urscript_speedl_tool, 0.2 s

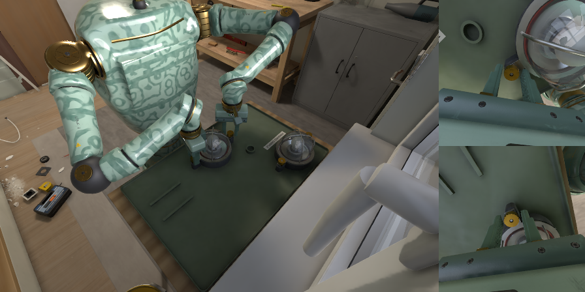R -88 588 468, -1 100 0, -50 0 87, 33. L 43 589 591, 0 100 0, -100 0 5, 33. Base. Camera 649, 0 75 66, 100 0 0

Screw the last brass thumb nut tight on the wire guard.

speedl(in_tool([0.000, -0.001, -0.002, 0.03, -0.02, -0.02]), a=5) # right
rq_move(226) # right
speedl(in_tool([0.001, -0.002, -0.003, 0.00, 0.00, -0.02]), a=5) # left
rq_move(219) # left
set_base([0.000, 0.000, 0.00])
